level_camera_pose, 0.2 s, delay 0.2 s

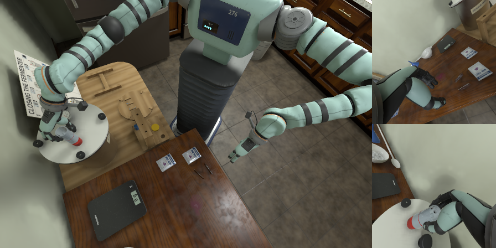R -376 556 222, 0 100 0, -62 0 -79, 30, tips 10 17 104, 20 59 105, 3 60 105. L 245 646 188, 0 100 0, 71 0 71, 32, tips 13 -17 104, 17 -61 105, 3 -62 105. Base. Camera 868, 7 90 44, 100 -7 0
R406639305500600500438500421030t500500500i500500500m500500500 L561661297500600500571500571032t500500500i500500500m500500500 B500500500

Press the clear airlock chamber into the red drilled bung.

R406639305500600500438501421033t500499500i500503500m500503500 L561661297500600500571500571033t500500499
